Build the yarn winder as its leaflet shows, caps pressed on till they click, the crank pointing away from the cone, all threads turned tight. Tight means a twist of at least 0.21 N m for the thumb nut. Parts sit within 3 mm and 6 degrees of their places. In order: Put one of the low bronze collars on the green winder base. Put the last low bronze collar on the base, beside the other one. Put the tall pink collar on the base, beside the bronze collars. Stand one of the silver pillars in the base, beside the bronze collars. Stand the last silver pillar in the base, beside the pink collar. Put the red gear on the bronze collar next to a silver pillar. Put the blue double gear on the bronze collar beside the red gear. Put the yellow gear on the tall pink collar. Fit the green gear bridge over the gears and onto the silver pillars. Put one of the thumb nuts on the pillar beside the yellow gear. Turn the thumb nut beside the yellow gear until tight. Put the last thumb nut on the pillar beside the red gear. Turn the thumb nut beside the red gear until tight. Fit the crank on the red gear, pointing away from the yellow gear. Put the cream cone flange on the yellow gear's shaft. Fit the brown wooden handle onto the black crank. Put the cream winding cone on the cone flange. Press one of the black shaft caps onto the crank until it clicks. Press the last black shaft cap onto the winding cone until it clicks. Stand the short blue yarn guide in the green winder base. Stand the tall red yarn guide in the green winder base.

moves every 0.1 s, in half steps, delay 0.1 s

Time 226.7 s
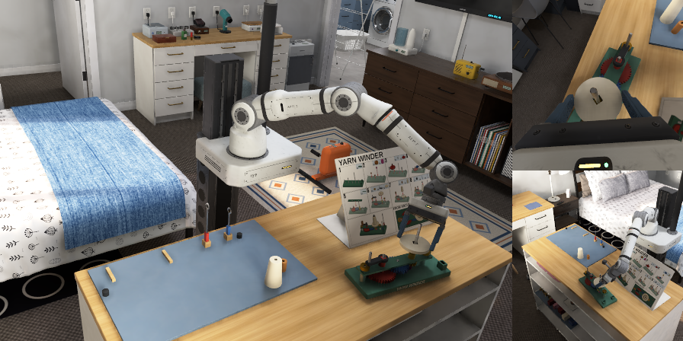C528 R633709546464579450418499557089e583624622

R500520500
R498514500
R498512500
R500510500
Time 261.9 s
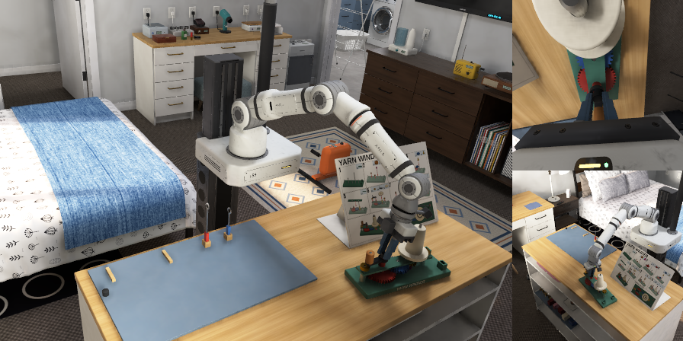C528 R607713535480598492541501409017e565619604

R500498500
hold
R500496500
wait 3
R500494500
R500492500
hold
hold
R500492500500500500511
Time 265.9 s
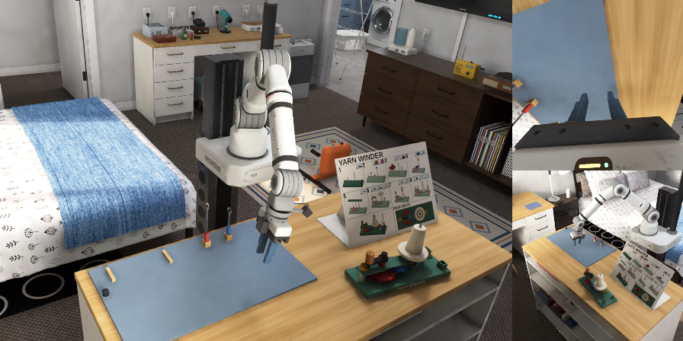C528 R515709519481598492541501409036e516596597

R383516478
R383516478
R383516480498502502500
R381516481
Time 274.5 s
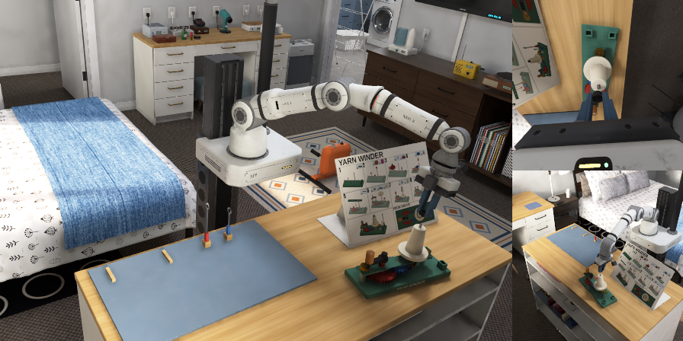C528 R635684548482598489556501417017e575619615

hold
hold
hold
hold
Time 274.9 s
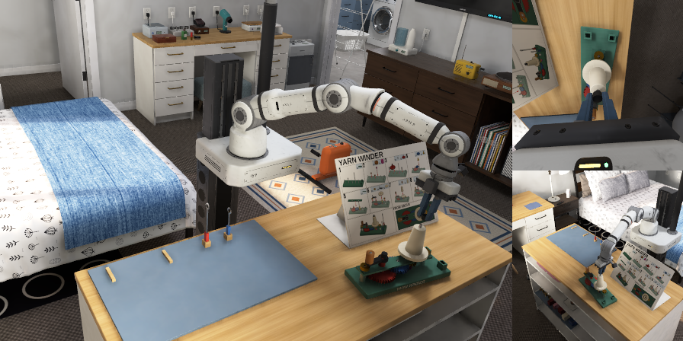C528 R635686548483598488557500418017e575620615

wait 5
R495504497
R491508493
R489510492500500502500
R491510493
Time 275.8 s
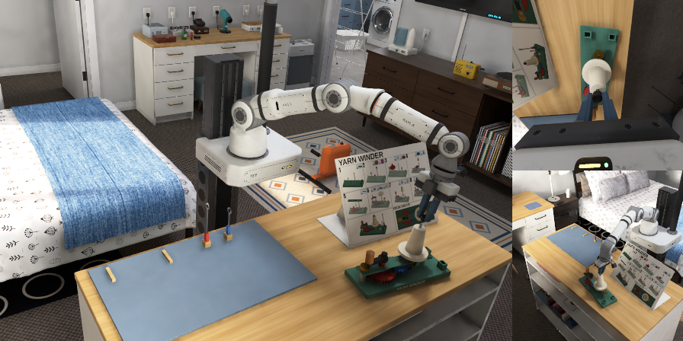C528 R635687547483598488557500418017e575620614

R495512497
R498512498
R498512500
R498514500
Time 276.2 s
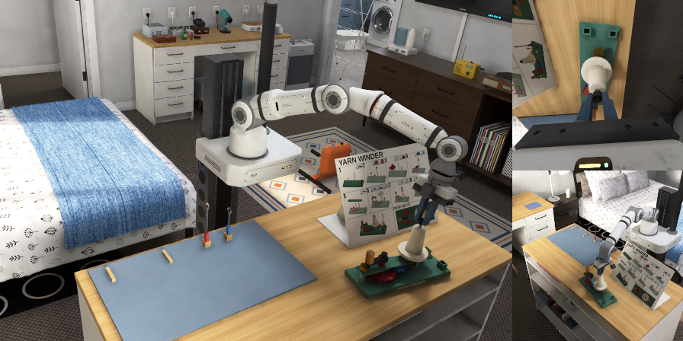C528 R633689546482598489557501418017e575620614

R500516500
R500516500
R500514500
R500518500
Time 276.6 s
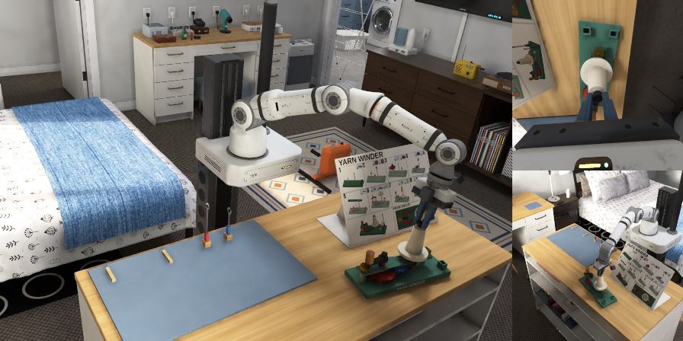C528 R633692546482598488557501418017e575621613

hold
hold
R500510500
R500504500
R500500500
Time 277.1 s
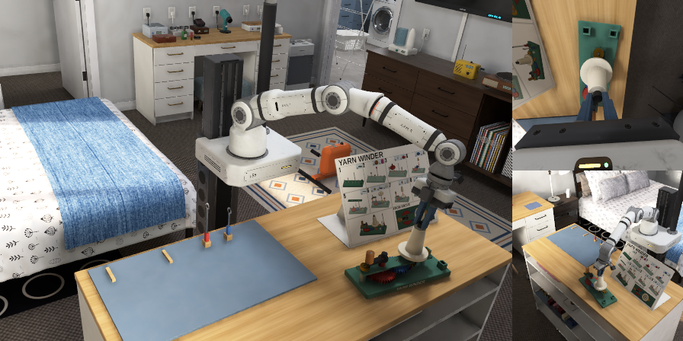C528 R633692546482598488557500418017e575621613

R500496500
hold
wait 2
R500496500500500500511
hold
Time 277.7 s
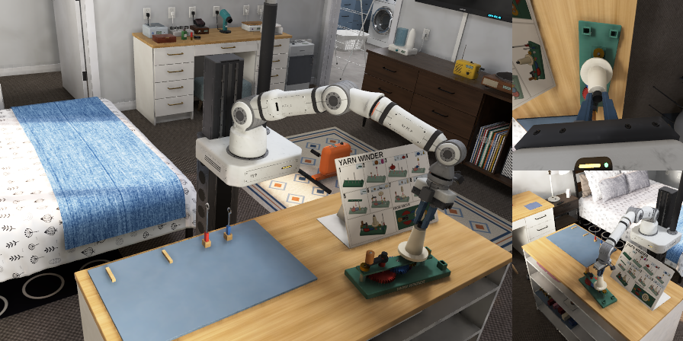C528 R633692546482598489557501418017e575621613

hold
hold
hold
hold
R498492502
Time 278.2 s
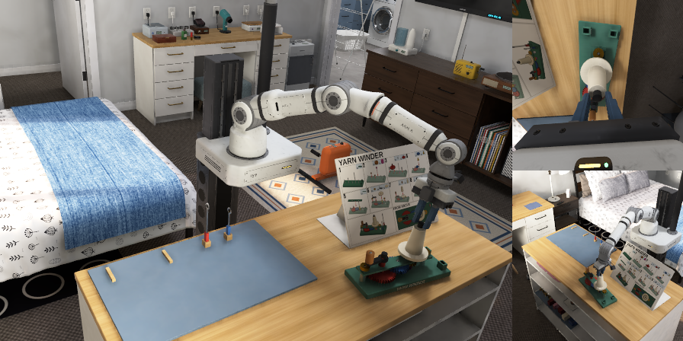C528 R633691546482598489557501418028e575621613

R500480502
R498468500
R496464501
R484464503500502500500
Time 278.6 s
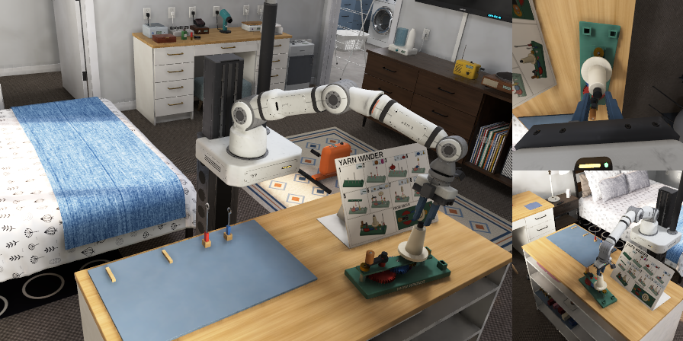C528 R633688546482598489557501418028e575620614

R467468507500504500500
R441480512500510500500
R413496516500520500500
R396508521500528500500
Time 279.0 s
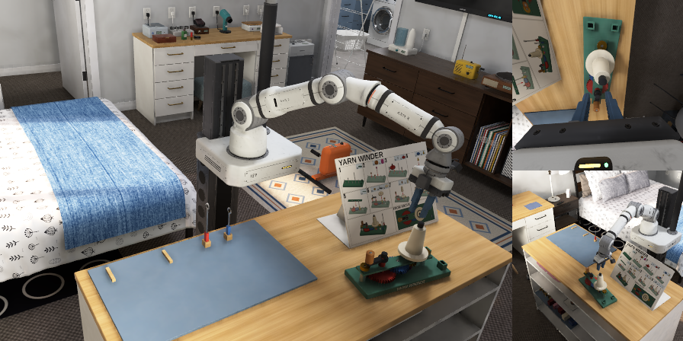C528 R627682548482598489554501416028e570611616

R388510522500534500500
R388510524500538500500
R388512522500540500500
R388514524500540500503
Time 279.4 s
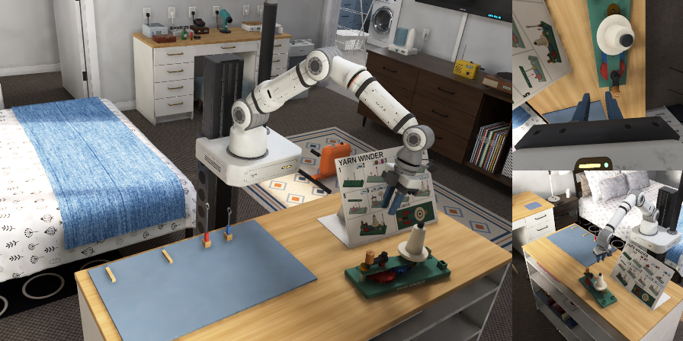C528 R605684552480598493534500406028e557595619

R388512522502540502500
R388512522502540502500
R388512522500540500500
R388512524500540500500
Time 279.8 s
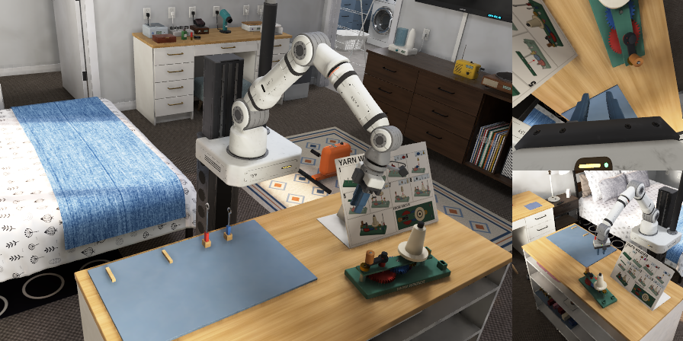C528 R583687557479598499507501400031e546586622

R388510524500540500500
R390512522500540502500
R390514522500540502500
R390514524500540502500
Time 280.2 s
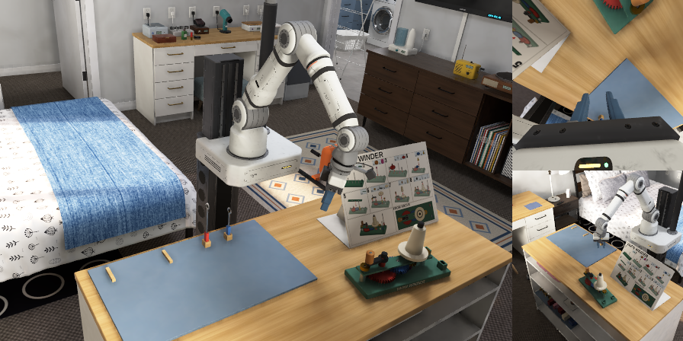C528 R560690562480598505479500402031e534579624

R388512522500540500500
R388512522500540500500
R388512522500540500500
R390512522500540502500
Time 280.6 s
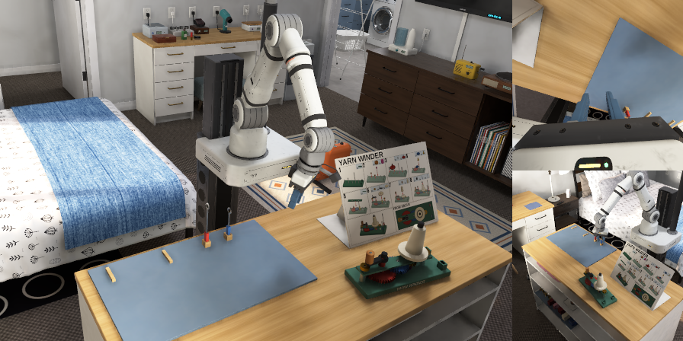C528 R538693566482598510452500412031e524575626

R390512524500538502500
R390512522500538500500
R390512522500538500500
R392514522500534500500
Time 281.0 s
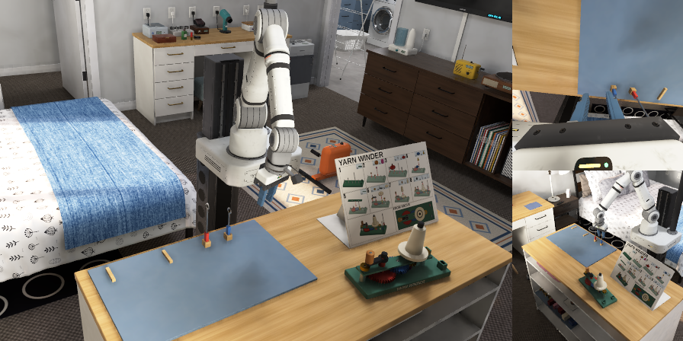C528 R516695571485598515430500428031e514573627

R398514521500526502500
R415510516500516502500
R439506512500508502500
R466502505
